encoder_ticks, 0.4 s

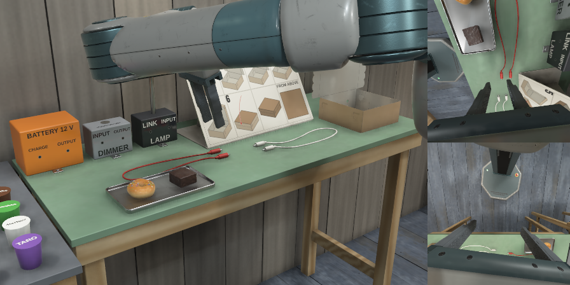R joints 108 12 -80 126 -68 90 -64, 362 21 332, 0 0 -100, 0 100 0, 128. L joints 77 41 -80 89 90 -77 -35, 674 199 121, 4 -29 -96, 99 15 -1, 46. Torso joints 728. Base. Camera -399 702 522, 84 -40 -36, -43 -90 -2
3274,2183,1134,3480,1271,3077,1314,128,2926,2515,1133,3061,3072,1171,1649,46,728,0,0,2048

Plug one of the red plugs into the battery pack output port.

3274,2183,1135,3481,1272,3077,1315,128,2901,2474,1114,2996,3070,1209,1577,30,728,0,0,2048
